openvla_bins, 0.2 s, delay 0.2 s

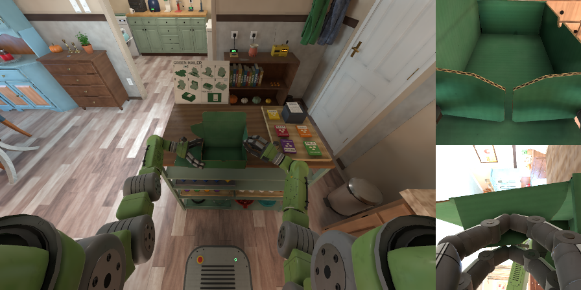R 144 -23 715, -80 -52 30, -8 59 80, 0, tips 18 -2 145, 18 7 145, -18 5 145, -18 -4 145. L -76 45 803, 95 21 23, -2 77 -63, 126, tips 19 81 142, 18 -80 142, -18 -79 143, -18 81 142. Base. Head 0 50. Camera 1580, 0 -64 -77

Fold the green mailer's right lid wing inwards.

112 114 135 128 141 144 0 128 128 128 128 128 128 128 128 128 128 128 128 128 128 128 128 128 128 255 128 128 128 128 128 128 128 128 128 128 128 128 128 128 128 128 128
